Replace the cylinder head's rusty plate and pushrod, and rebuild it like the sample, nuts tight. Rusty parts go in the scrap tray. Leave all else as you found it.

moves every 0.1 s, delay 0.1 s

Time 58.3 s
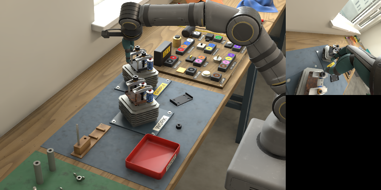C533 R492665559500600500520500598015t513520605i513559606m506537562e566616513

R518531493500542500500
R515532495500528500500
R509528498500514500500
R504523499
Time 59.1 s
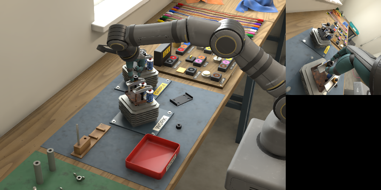C533 R497680556500600500557500582015t513520605i513559606m506537562e559623513

R500500501
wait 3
Rt500504500i500496500
R501499501500498500500t500506500i500494500
R501499501500497500500i500494500
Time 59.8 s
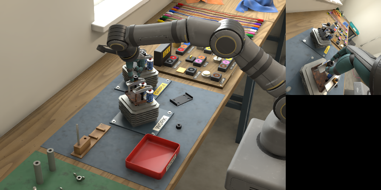C533 R497680557500600500557500582011t513523605i513556606m506537562e559623513

R501499501500496500500t500505500i500493500
R500500500500495500500t499505500i500493500
R500500500500492500500t500505498i501494498
R500500500500486500500t501515495i503485494m500500498
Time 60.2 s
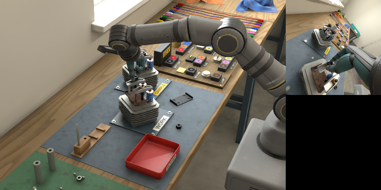C533 R497680557500600500552500586006t513526605i513552607m506537562e561621513

R500500500500479500500t503524490i505476488m500500497
R500500500500470500500t503526489i505473487
R500499501500461500500i505473487m500500497
R500499501500450500500
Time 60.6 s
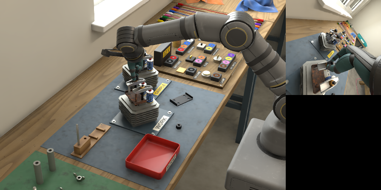C533 R497680557500600500522500598004t514527604i513551606m506537559e568614511

R500499501500441500500t501526489m500500497
R500499500500435500500
R500500500499433500500
R501500500499436500500m500500498
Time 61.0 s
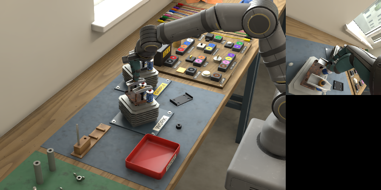C533 R497680557501600500450501587004t514528604i513551606m506537556e582606512

R501500500499440501500
R500500501500444501500e521502534
R500500501499444501500m500500498
R500500501499443500500
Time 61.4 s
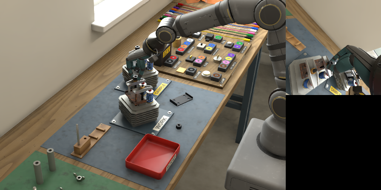C533 R497680557501600501406501534003t513528604i513551606m506537554e590605521

R500499501498439500500
R500499501498435501500
R500499501498432501500
R500499501498434501500
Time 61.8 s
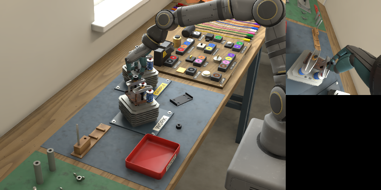C533 R497680557500600501409501460003t513528604i513551606m506537553e591617542

R500499501499444500500
R500500501499457500500
R500500500499475500500
hold
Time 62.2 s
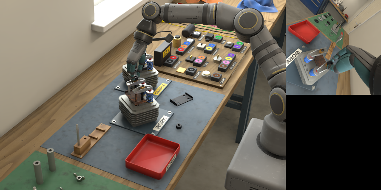C533 R497680557500600500445500417003t513528604i513551606m506537553e581631549

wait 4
R500499500
hold
hold
R500499500501504500500t501518493i503480492
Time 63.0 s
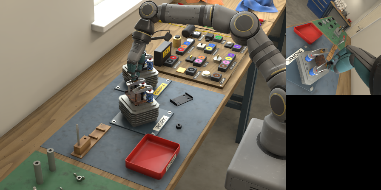C533 R497680557500600499447499415004t513528604i513551606m506537553e580632549

R500499500501512500500t500505498i501494498
R500499500500529500500t500499500i499501500
R500499499500546500500t500499500i498501500
R500499500500557500500t501499500i499502500
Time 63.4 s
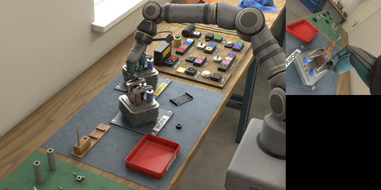C533 R497680557500600500425500434007t512525605i513553606m506537553e587625547

R500500500500561500500t501499500i499502500
R500501500500562500500t501496499i499506499m500500502
R500501500500562500500t501495500i500507499m500500503
R500500500500560500500i500504499
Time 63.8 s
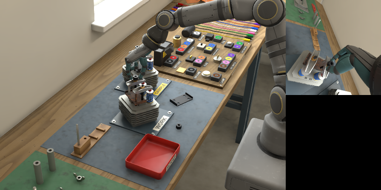C533 R497680556501600500400501502013t513522604i512558605m506537555e592609531

R500499500500558501500t500498500i500501500m500499506
R499498500501556501500m499499506
R499497500501556500500t500501500m499500505
R499497501501558500500i500499500m500500502
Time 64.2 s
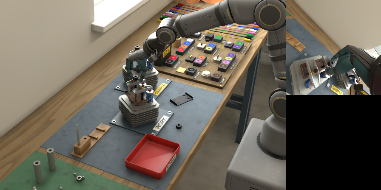C533 R497680556500600499424501565015t513520604i513559605m505536561e586604514

R499498502501560500500m500501501e472510488
R499500502502562499500
R499500501502562499500
R499500501501562499500m500500501
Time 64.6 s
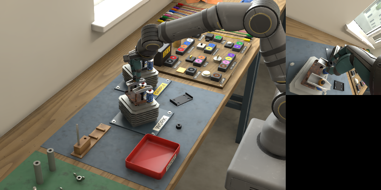C533 R497680557499600499486501599015t513520605i513559605m505537562e576609511

R499500500501562499500
R500500500501557499500
R500501499501547499500
R500500499500532499500
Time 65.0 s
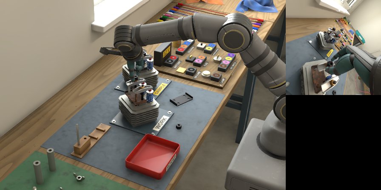C533 R497680557500600500553500585014t513520605i513559605m505536562e560621512

hold
hold
R501500501
R501500501500500500500
